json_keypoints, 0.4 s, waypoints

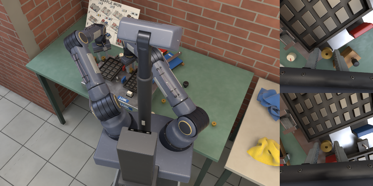R 495 197 938, 0 0 -100, -81 58 0, 35. L 561 396 940, 0 1 -100, -52 86 0, 36. Base. Camera -560 -105 2096, 60 14 -79, 21 -98 -1
{"right": {"points": [495.4, 196.4, 1058.5, 517.7, 180.3, 938.4, 472.7, 212.7, 938.6]}, "left": {"points": [560.1, 395.8, 1060.3, 546.3, 420.5, 940.4, 575.2, 372.4, 940.3]}, "base": [0.0, 0.0, 0.000]}

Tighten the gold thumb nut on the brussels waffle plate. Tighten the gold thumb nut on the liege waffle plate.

{"right": {"points": [494.1, 196.5, 1058.6, 522.0, 199.4, 938.7, 466.8, 193.6, 938.5]}, "left": {"points": [560.7, 395.7, 1059.7, 533.7, 404.5, 939.7, 587.4, 387.9, 939.6]}, "base": [-0.1, 0.1, 0.000]}
